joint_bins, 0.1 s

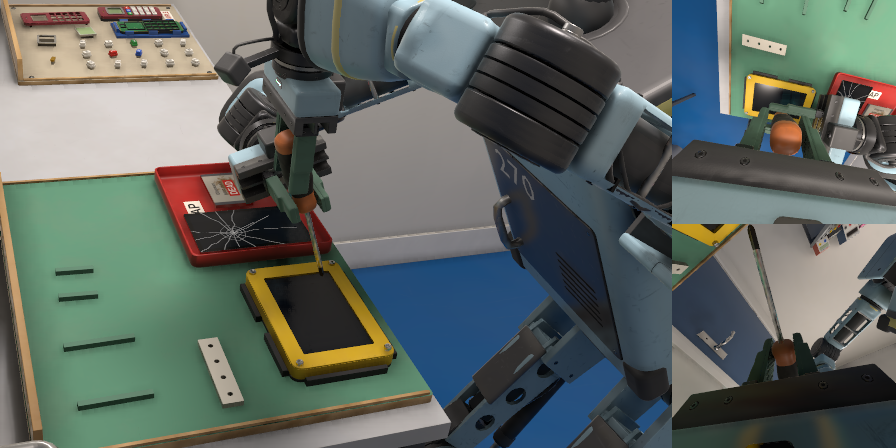R joints 66 42 -46 121 -61 37 -37, 413 -9 191, -2 100 0, -95 -1 31, 26. L joints 147 10 -99 95 119 -84 81, 432 -20 229, -1 -1 -100, 0 -100 1, 42. Torso joints 387. Base. Camera 758 813 708, -36 -78 -52, -93 35 13

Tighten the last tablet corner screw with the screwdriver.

127 127 129 127 128 129 122 0 128 128 128 128 128 128 128 97 128 128 128 128
